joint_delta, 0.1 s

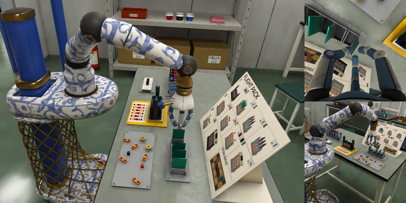R joints -120 -51 -126 86 -44 65 -86, 529 -238 96, 1 0 -100, 2 100 0, 18, tips 0 -17 147, 15 9 147, -15 8 147. Torso joints 527. Base. Camera 440 -977 658, -3 85 -53, 100 6 4

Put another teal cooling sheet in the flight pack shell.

R498487493508487482508499t500500500i500500500m500500500 B500500500
